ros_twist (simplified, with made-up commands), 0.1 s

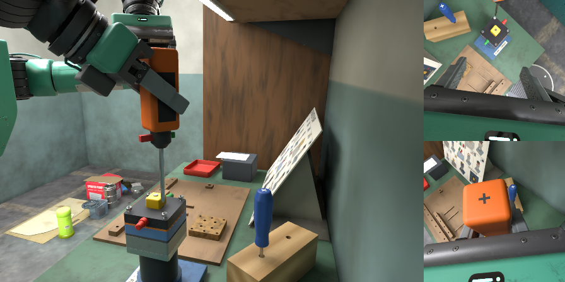R 644 -164 345, 60 52 -61, 66 -75 0, 42. L 568 -26 375, 16 -42 -89, -94 -34 -1, 90. Base. Camera 736 -549 387, -8 97 -24, 100 8 1

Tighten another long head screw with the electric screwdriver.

right_twist: {linear: {x: 0.000, y: 0.000, z: 0.000}, angular: {x: 0.00, y: 0.00, z: 0.00}}
right_gripper: {position: 0.032}
left_twist: {linear: {x: 0.000, y: 0.000, z: 0.000}, angular: {x: 0.00, y: 0.00, z: 0.00}}
left_gripper: {position: 0.090}
cmd_vel: {linear: {x: 0.000, y: 0.000}, angular: {z: 0.00}}
